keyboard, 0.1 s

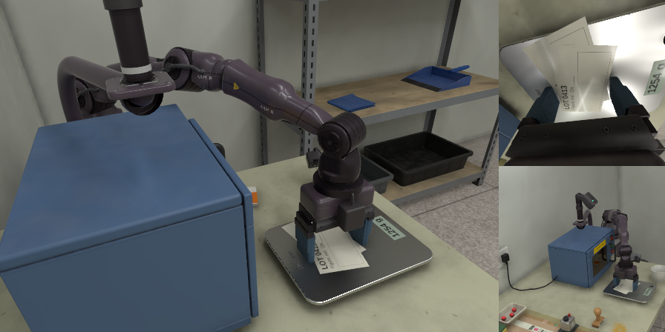R 112 377 420, 0 100 0, 94 0 35, 84. Camera 407, -2 49 87, 100 5 0

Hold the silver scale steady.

-
